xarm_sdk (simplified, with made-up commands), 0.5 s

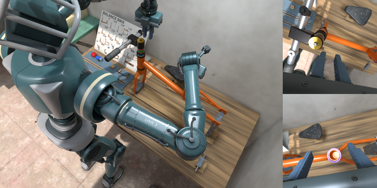R 451 -387 408, 56 3 -83, 0 -100 -4, 79. L 455 -131 493, 0 0 -100, 14 -99 0, 20. Base. Camera -185 -549 1106, 47 33 -82, 58 -81 0
right.set_servo_cartesian([451.3, -386.8, 408.1, -177.3, -34.0, -1.6])
right.set_gripper_position(609)
left.set_servo_cartesian([454.5, -131.5, 492.7, -179.7, 0.2, 8.3])
left.set_gripper_position(156)
base.move(0.0, 0.0, 0.0)

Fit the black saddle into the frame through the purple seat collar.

right.set_servo_cartesian([486.4, -380.1, 413.1, -176.4, -24.7, -20.9])
right.set_gripper_position(848)
left.set_servo_cartesian([455.1, -131.3, 492.4, -179.7, 0.2, 8.3])
base.move(0.1, -0.1, 0.0)
